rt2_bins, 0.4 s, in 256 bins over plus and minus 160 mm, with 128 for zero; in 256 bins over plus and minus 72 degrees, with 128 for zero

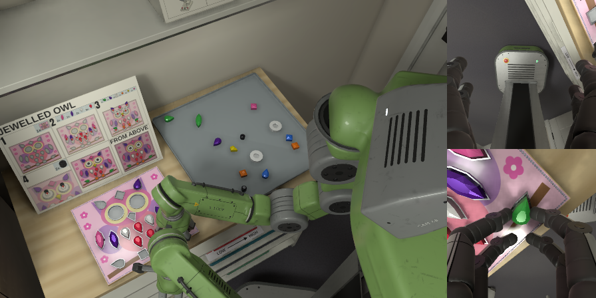R 422 -172 33, 0 0 -100, -99 15 0, 18, tips 18 -17 146, 18 17 147, -18 13 145, -18 -13 145. L 389 6 135, 0 0 -100, 0 -100 0, 126, tips 18 74 147, 18 -74 147, -18 -74 147, -18 74 147. Base. Camera 291 284 1224, 2 -54 -84, -99 -11 5

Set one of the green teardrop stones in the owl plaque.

0 128 128 125 128 128 128 248 128 128 128 128 128 128 128 128 128 128 128 128 128 128 128 128 128 128 0 128 128 128 128 128 128 128 128 128 128 128 128 128 128 128
